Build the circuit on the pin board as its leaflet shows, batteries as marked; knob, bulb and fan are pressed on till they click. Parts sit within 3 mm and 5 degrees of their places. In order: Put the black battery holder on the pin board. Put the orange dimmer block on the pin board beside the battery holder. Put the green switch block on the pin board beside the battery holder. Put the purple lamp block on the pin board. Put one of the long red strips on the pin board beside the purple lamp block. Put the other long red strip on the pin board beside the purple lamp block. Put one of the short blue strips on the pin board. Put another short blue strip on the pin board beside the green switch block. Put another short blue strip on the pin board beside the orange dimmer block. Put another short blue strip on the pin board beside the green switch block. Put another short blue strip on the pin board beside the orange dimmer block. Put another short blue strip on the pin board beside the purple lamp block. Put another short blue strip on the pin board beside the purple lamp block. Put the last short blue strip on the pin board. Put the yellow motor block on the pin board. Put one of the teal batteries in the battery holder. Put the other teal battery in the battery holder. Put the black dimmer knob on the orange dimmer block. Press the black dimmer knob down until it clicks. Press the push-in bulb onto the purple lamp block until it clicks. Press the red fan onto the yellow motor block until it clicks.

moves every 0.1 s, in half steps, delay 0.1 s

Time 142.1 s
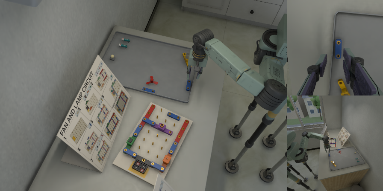C555 R572785479500600500402500520034e630727410

hold
hold
hold
hold
R498530507500500500473
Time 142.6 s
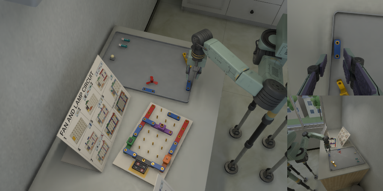C555 R571785480500600500402500520034e629727410

R496558516
R495570520
R496564517
R498540509
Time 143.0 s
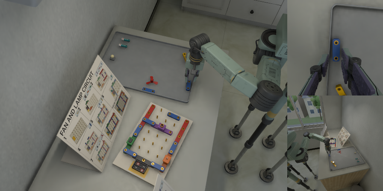C555 R571795482501600500402501520023e625730411

hold
R500500500
R500500500500500502495
R500500500
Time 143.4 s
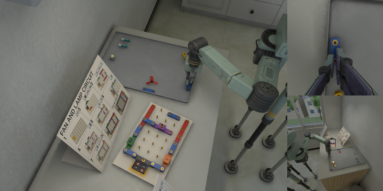C555 R570800484500600500402500520003e623732411

R500500500
R500510500
R500522500
R500522500
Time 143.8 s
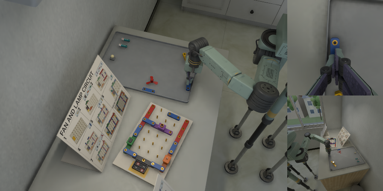C555 R570801484500600500402500520000e624732411

R500514500
R500508500
hold
hold
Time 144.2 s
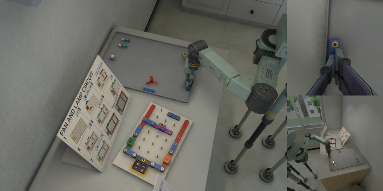C555 R570804484500600500402500520000e623734410

R496502501
R492502502
R490502502
R490502502
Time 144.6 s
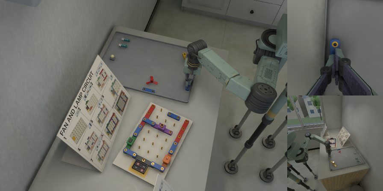C555 R569804484500600500402500520000e622734411

hold
hold
R498498500
R498490500
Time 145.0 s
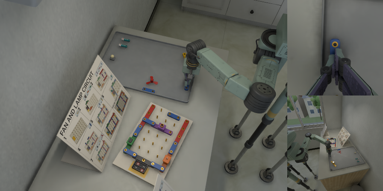C555 R569804484500600500402500520000e621734411

R500474500
R500464498500504500500e504492501
R500474498500526500500
R500490498500548498540
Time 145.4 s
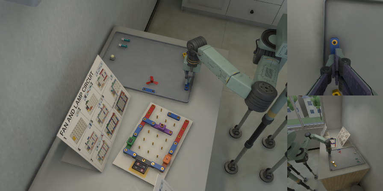C555 R568799484500600500403500523000e622732411

R500496498500558498540
R500496498500558500540
R500496498500560500540
R501496496500560500540
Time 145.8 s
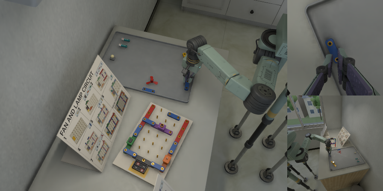C555 R568797484500600500421500562014e622735411

R500496498500560500540
R500496498500560500540
R500496498500560500540e497526495
R500496498500560500534
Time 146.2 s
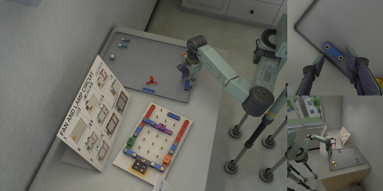C555 R568796483500600500456500590050e621739410

R499498496500558500500
R499496496500560500500
R501496498500560500500
R500496498500556500500
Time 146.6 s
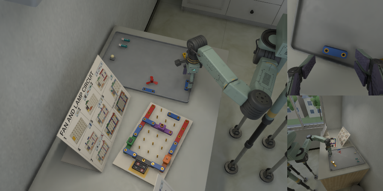C555 R568796482500600500500500600079e621743409

R500498498500532500500
R500500500500512500500
hold
R500500500
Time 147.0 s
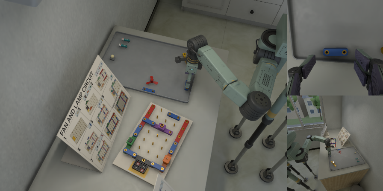C555 R568795482500600500521500598079e620745409

R500502500
R500520500
R500538502
R500540502
R500534502
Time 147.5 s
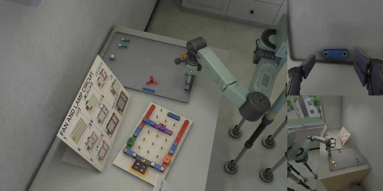C555 R568799482500600500521500598079e620747409

R500526500
R500518500
R500510500
hold
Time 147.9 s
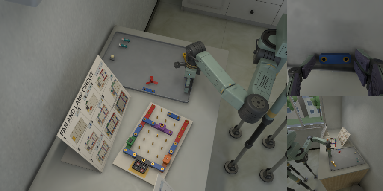C555 R568805482500600500521500598079e620750408

hold
R500500500500500500477
hold
hold
hold
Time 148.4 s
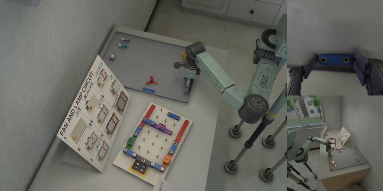C555 R568806482500600500521500598074e620750408

hold
hold
hold
hold
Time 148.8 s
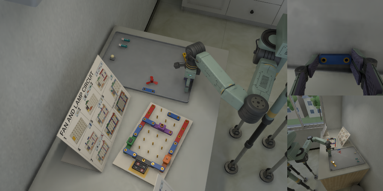C555 R568806482500600500521500598064e620750408

R500494500
R500484500
R500470500
R500460500
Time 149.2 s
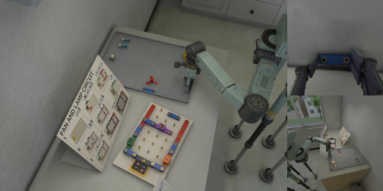C555 R568804482500600500521500598064e620749409

R500464500
hold
R500496500
R500500500
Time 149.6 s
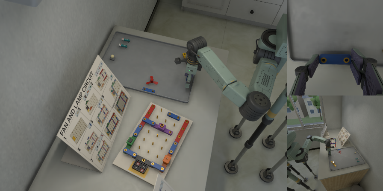C555 R568798482500600500520500598064e620746409

hold
hold
hold
R498500500
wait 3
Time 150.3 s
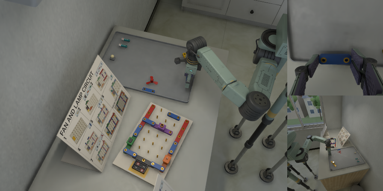C555 R568798482500600500521500598064e620746409

R493474489500502500500
R484450475500508500500
R465458451500530500500
R449480428500554500500e521490493
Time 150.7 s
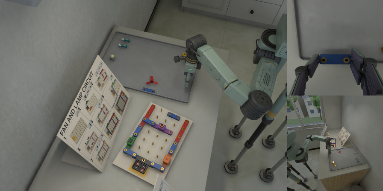C555 R565791479500600500526500597064e621744409

R445494417500564500500e521492493
R444496413499568502500e518502491
R448498414499568502500e514490497
R451498411498568500500e512490497
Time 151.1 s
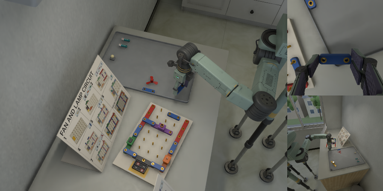C555 R554789461500600501567499574064e625743407

R455496408499570502500e509504496
R458500405500570502500
R467500405500568500500
R472498402498568500500e510484500
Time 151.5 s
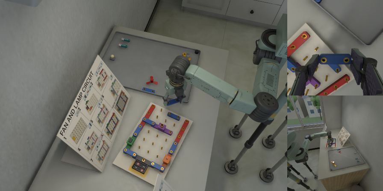C555 R544789441500600501595499531064e626744407

R484496401499568502500e518478498
R498494400499568502500
R515498402498568500500
R529504408498566500500
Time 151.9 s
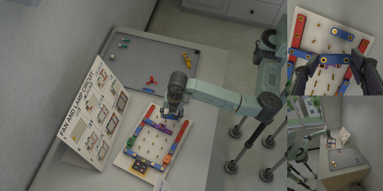C555 R542788419500600501598500481064e629742406

R527526436498544500500
R518546465500522500500
R507538488500510500500
hold
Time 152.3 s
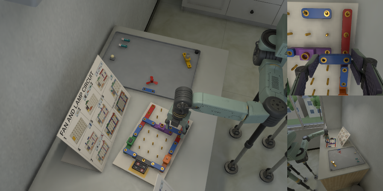C555 R547795407500600501589500454064e636746403

hold
hold
R502506500
R502512500
